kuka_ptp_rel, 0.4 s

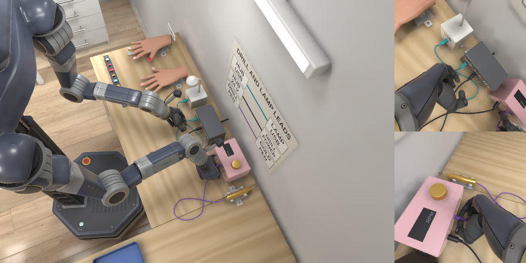R joints -8 33 -27 51 -14 -66 121, 613 -73 826, 35 39 -85, 30 -91 -29, 0, tips 16 35 106, 18 56 109, 7 45 62, -10 43 55, -22 42 50. L joints -34 2 16 92 -11 -64 125, 495 90 865, 55 -58 -60, -14 -78 62, 12, tips 17 -28 107, 17 -66 107, 6 -43 75, -10 -40 66, -22 -39 60. Torso joints 692. Base. Camera 426 -469 2069, 9 41 -91, 100 -7 6

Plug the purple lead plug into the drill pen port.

R: PTP_REL {A1 0.87, A2 -2.17, A3 -0.10, A4 3.25, A5 -0.71, A6 -0.91, A7 -0.38}
R: SET_thumb({thumb_x 0.2, thumb_y -3.5, thumb_z 3.3})
R: SET_index({index_x -0.9, index_y 2.4, index_z 2.3})
L: PTP_REL {A1 -0.17, A2 -0.42, A3 -0.15, A4 0.55, A5 -0.12, A6 -0.08, A7 0.34}
L: GRIP(11.9)
SET_base({forward 0.3, left 0.1, turn_left 0.04})
